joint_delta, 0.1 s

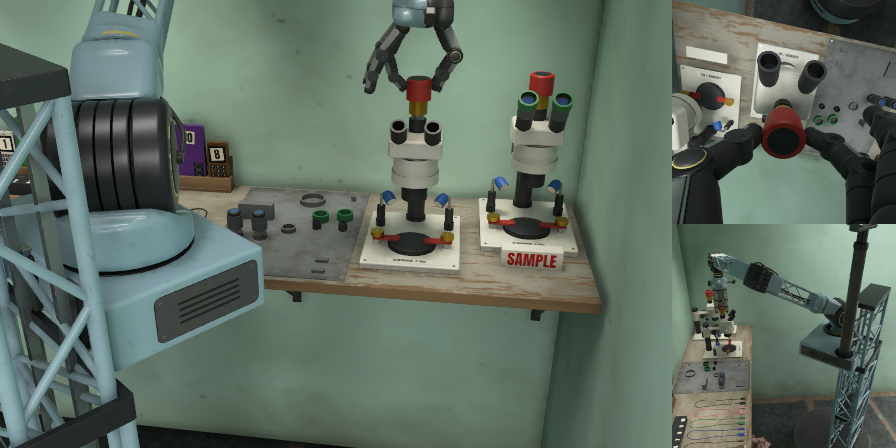R joints -54 62 -81 85 -119 -85 18, 779 165 354, 0 1 -100, -71 71 1, 41, tips 0 -34 175, 30 94 176, 0 30 178, -30 96 176. Torso joints 605. Base. Camera -305 -753 717, 62 66 -43, 73 -69 -1

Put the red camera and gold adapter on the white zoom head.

R500503502502503504499485t500521494i500500500m500469488r500500500 B500500500
